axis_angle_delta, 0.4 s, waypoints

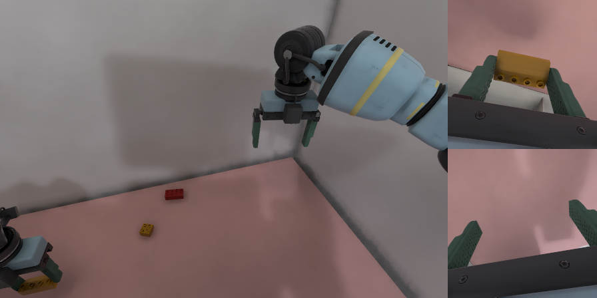R 588 -153 314, 0 0 -100, 0 -100 0, 110. L 374 390 117, -1 0 -100, 19 -98 0, 63. Base. Camera 173 -3 635, 77 -3 -63, -3 -100 0

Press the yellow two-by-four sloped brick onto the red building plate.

right position: 0.0 0.0 0.0
left position: -0.6 11.4 2.3; rotation: 0.01 0.00 1.00 28.2; gripper: 5.3
base: 0.0 0.0 0.0
